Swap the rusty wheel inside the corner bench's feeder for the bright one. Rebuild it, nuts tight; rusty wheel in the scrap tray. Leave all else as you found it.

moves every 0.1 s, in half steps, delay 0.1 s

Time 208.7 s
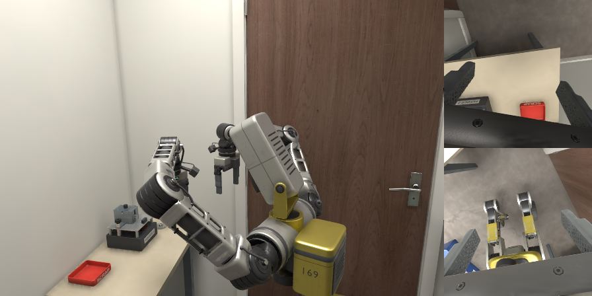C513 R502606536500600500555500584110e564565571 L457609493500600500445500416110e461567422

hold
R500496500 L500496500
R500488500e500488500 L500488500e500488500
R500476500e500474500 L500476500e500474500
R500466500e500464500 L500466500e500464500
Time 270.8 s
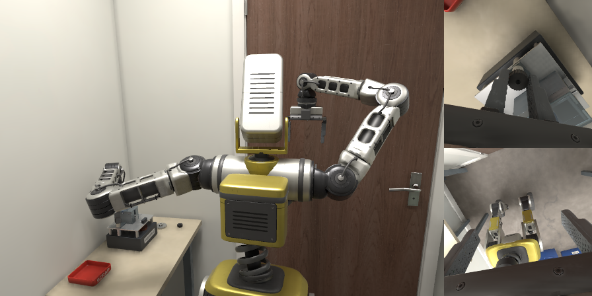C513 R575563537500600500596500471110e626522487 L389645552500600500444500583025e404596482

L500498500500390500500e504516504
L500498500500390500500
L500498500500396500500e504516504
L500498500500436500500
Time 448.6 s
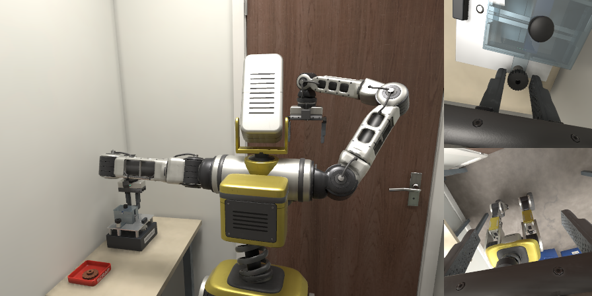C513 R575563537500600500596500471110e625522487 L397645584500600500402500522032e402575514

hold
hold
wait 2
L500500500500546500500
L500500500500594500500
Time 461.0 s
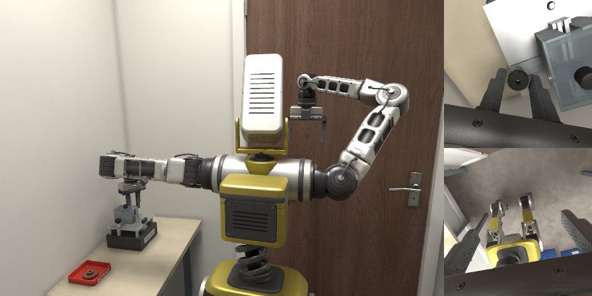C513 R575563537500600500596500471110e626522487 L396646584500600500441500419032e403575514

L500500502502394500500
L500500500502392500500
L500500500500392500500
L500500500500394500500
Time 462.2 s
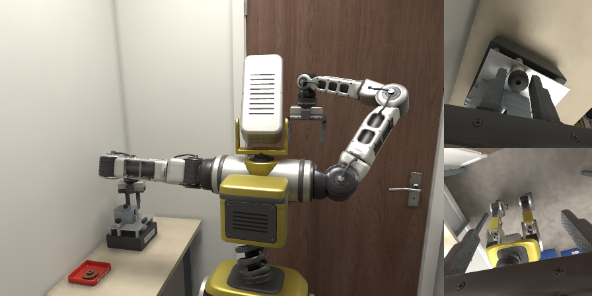C513 R575563537500600500596500471110e626522487 L396646584500600500599500512032e402575514

L500500500500394500500
L500500500500394500500
L500500500500392500500
Re500498500 L500500500500392500500e500506498
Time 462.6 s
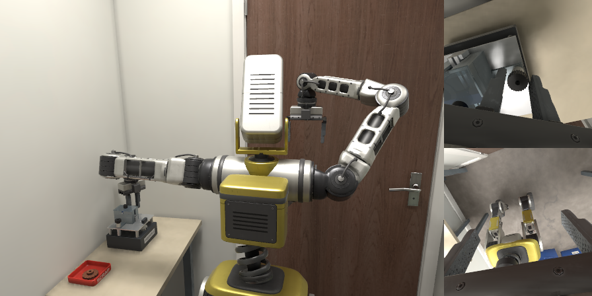C513 R575563537500600500596500471110e626522487 L396646584500600500559500580032e403574514

L500498500500394500500
L500498502500394500500
L500502498500392500500
L500500500500392500500
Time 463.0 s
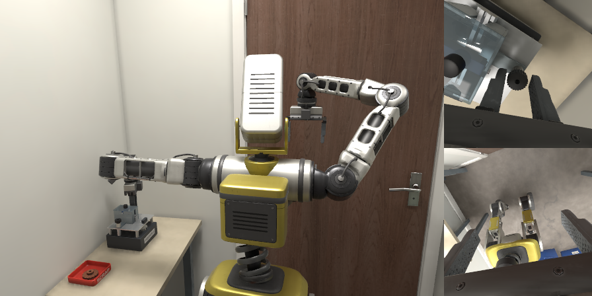C513 R575563537500600500596500471110e626522487 L396646584500600500483500598032e402575514

L500500500500418500500
L500500500500460500500
hold
hold
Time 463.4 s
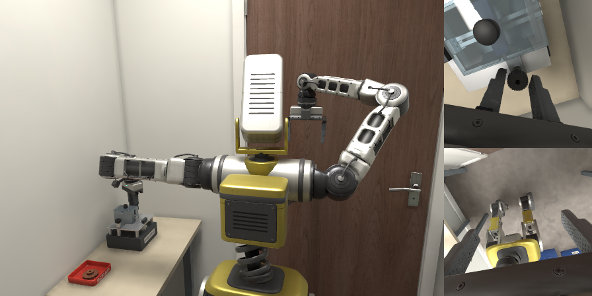C513 R575563537500600500596500471110e626522487 L396646584500600500431500572032e402575514

L500500500500502500468
hold
hold
hold
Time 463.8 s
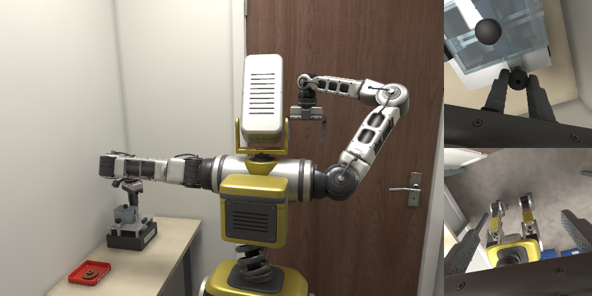C513 R575563537500600500596500471110e626522487 L397646584500600500431500573025e403575514

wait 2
L500500500500544500500
L500500500500590500500
L500500500500606500500
L500500500500606500500
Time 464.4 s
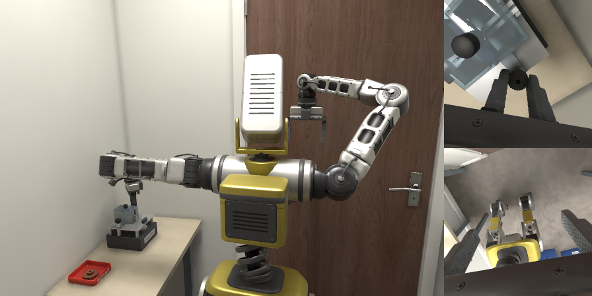C513 R575563537500600500596500471110e626522487 L397646584500600500468500595025e402575514

L500500500500606500500
L500500500500606500500
Re500498500 L500500502500606500500e500508498
L500500502500608500500
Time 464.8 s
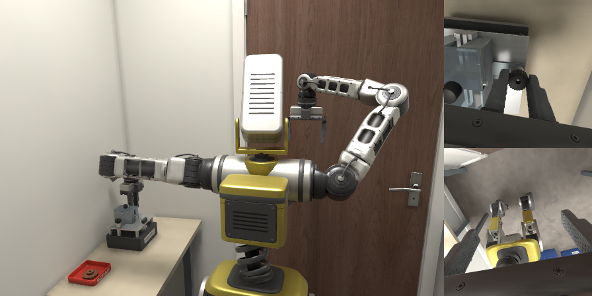C513 R575563537500600500596500471110e626522487 L397646584500600500546500589025e403574514

L500500502500608500500
L500500502500606500500
L500500502500606500500
L500500502500608500500
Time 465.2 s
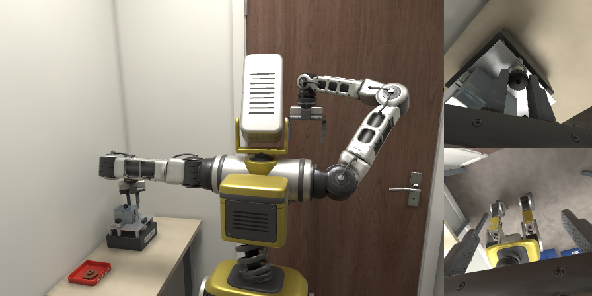C513 R575563537500600500596500471110e626522487 L397646584500600500598500518025e402575514

L500500502500608500500
L500500502500606500500
L500500502500606500500
L500500502500608500500
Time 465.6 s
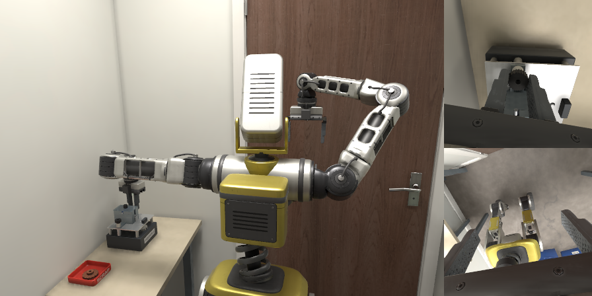C513 R575563537500600500596500471110e626522487 L397646584500600500581500442025e402575514

L500500502500608500500
L500500502500606500500
L500500502500608500500e498506500
L500500502500608500500
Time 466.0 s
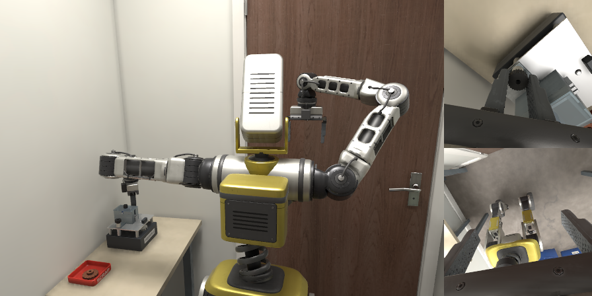C513 R575563537500600500596500471110e626522487 L397646584500600500515500401025e403575514

L500500500500608500500
L500500502500610500500
L500500502500612500500
L500500500500604500500
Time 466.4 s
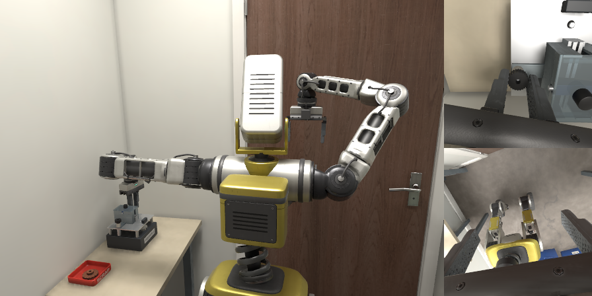C513 R575563537500600500596500471110e626522487 L396646584500600500439500421026e402575514

L500500500500564500500
L500500500500524500500
hold
hold
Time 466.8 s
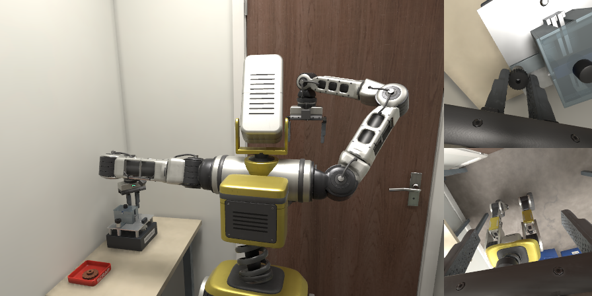C513 R575563537500600500596500471110e626522487 L396646584500600500420500440024e403575514

L502500500500550500500
L502500500500588500500
L500500500500566500500
L500500500500526500500
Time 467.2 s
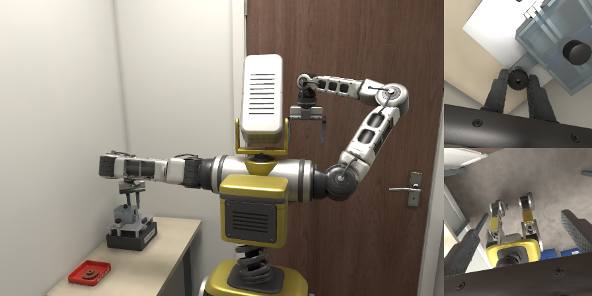C513 R575563537500600500596500471110e626522487 L397646584500600500403500477025e403575514

hold
hold
L500500500500502500510
L500500500500502500509
hold
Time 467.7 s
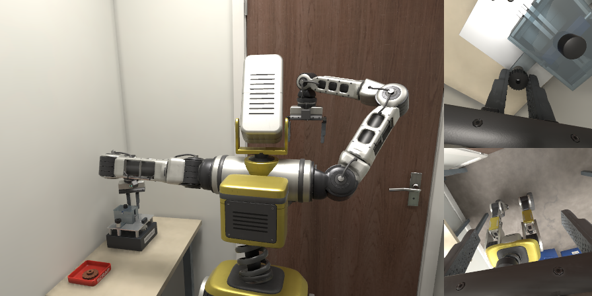C513 R575563537500600500596500471110e626522487 L397646584500600500402500479026e403575514

hold
L500498500
L500492500
L500484500
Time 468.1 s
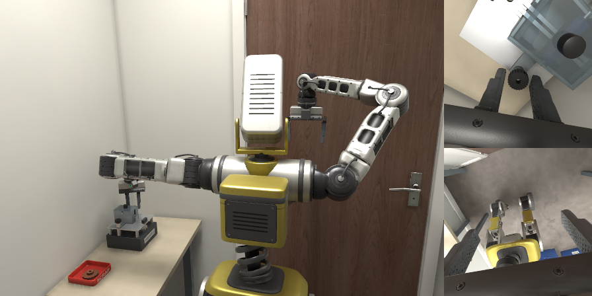C513 R575563537500600500596500471110e626522487 L397645584500600500402500480033e403575514

L500474500
L500466500
L498464498
L500464498500496500500
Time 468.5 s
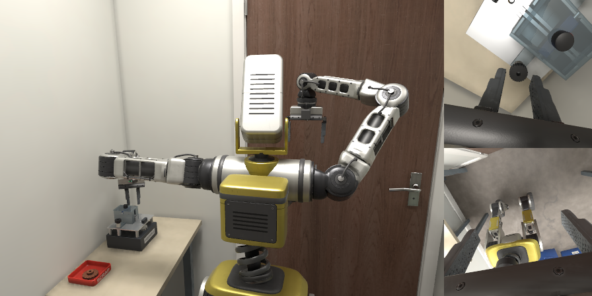C513 R575563537500600500596500471110e626522487 L397639584500600500402500480033e402574513

L509462491500486500500
L519462484500474500500
L524460480500468500500
L524462478500466500540
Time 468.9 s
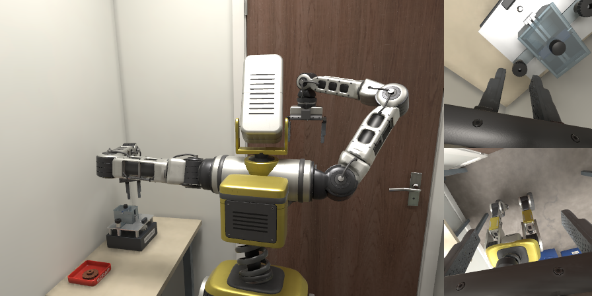C513 R575563537500600500596500471110e626522487 L400630581500600500407500464033e402572509

L524462478500466500540
L524462480500466498540e496504482
L526462477500466498540e498502482
L526466477500468500537
